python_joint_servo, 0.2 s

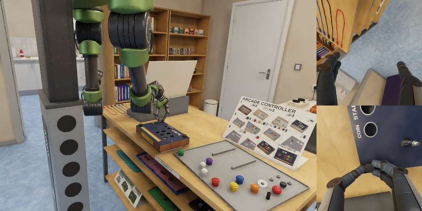R joints -48 30 67 -32 -74 -122, 525 193 876, -1 1 -100, -99 11 1, 13, tips 0 -17 144, 12 13 145, -12 12 145. L joints 69 -9 126 -30 -113 -46, 166 596 941, 16 53 -83, -85 -36 -39, 126, tips 0 75 145, 12 -74 147, -12 -74 147. Torso joints 665. Base. Camera -236 -837 1366, 55 78 -29, 82 -57 4
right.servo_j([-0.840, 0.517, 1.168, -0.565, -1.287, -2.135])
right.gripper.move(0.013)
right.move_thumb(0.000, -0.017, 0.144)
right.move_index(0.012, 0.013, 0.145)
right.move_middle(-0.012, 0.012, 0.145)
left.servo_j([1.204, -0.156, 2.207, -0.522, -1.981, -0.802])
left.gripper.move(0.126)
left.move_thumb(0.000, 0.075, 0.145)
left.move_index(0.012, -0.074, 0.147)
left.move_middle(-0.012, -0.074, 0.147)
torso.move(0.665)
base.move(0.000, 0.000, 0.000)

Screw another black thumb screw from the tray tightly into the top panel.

right.servo_j([-0.865, 0.678, 0.890, -0.694, -1.626, -1.502])
right.gripper.move(0.000)
right.move_thumb(0.000, 0.002, 0.136)
right.move_index(0.012, -0.002, 0.139)
right.move_middle(-0.012, -0.001, 0.140)
